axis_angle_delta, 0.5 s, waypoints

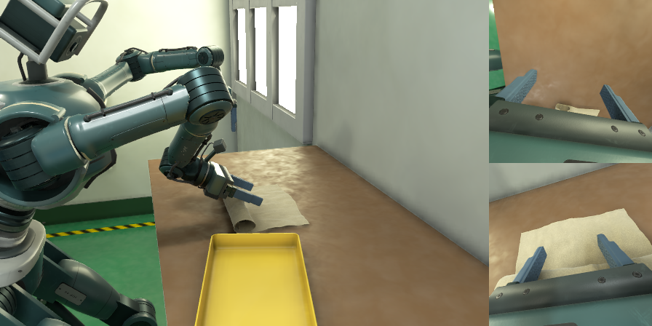R 480 5 839, 89 1 -47, 1 -100 -1, 88. L 427 293 937, 0 0 -100, 100 0 0, 110. Base. Camera 259 -1034 1266, 18 93 -31, 98 -20 -2

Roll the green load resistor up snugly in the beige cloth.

right position: -6.4 -0.1 3.1; rotation: -0.28 -0.68 -0.68 0.1
left position: 0.0 0.0 0.0
base: 0.0 0.0 0.0
